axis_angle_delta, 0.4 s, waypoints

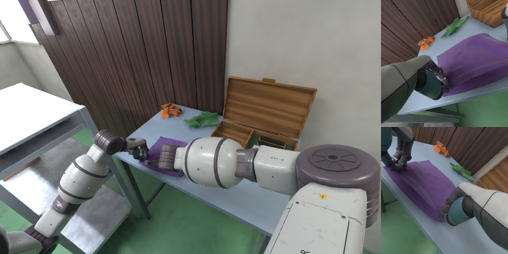R 650 159 871, 1 -2 -100, 93 36 0, 0, tips 19 49 154, 30 62 155, 4 61 154. L 623 387 870, 1 -1 -100, -98 -21 -1, 0, tips 24 -53 151, 32 -70 155, 6 -63 152. Base. Camera 239 -205 1554, 65 45 -61, 52 -85 -8

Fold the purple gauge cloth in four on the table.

right position: 0.1 0.0 0.8; rotation: 0.24 0.11 -0.96 1.8; thumb: 0.6 3.8 -1.8; index: -0.2 -2.5 -1.2; middle: 0.3 -1.1 -0.6
left position: 0.1 -0.1 0.9; rotation: -0.01 0.09 -1.00 1.0; thumb: 0.2 -2.8 -1.3; index: -0.4 2.2 -1.0; middle: 0.1 0.6 -0.3
base: 0.0 0.0 0.0
